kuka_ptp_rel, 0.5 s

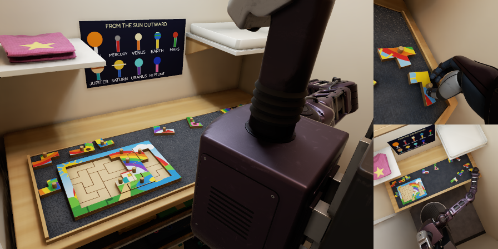R joints 97 98 -120 47 85 -40 34, 217 -782 53, 0 0 -100, 25 -97 0, 20, tips 12 23 104, 20 55 105, 5 56 105, -8 34 55, -18 33 50. Torso joints 629. Base. Camera -66 323 572, 55 -68 -49, -75 -66 7

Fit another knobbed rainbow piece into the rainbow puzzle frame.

PTP_REL {A1 -0.83, A2 -2.08, A3 -6.61, A4 -2.85, A5 7.49, A6 4.45, A7 -1.76}
GRIP(19.1)
SET_thumb({thumb_x -0.2, thumb_y 1.1, thumb_z 0.0})
SET_index({index_x -1.0, index_y -1.6, index_z 0.0})
